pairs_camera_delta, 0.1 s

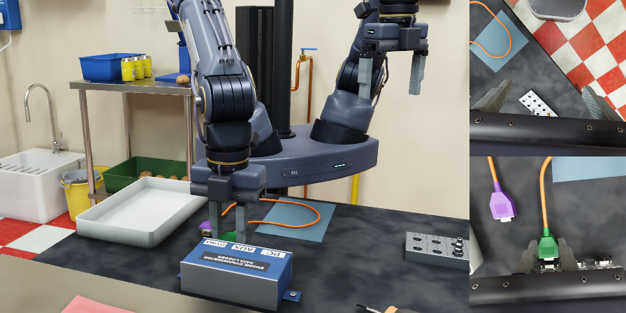R -9 129 736, 1 95 30, 94 10 -34, 30. L 290 -123 847, 0 96 29, 91 -13 39, 110. Camera 370, 0 -96 -29

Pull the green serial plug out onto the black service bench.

R: position x=+2 y=-1 z=+5 rotation rx=-0.4 ry=+0.0 rz=+0.4 grip=-30 | L: position x=+0 y=+1 z=+0
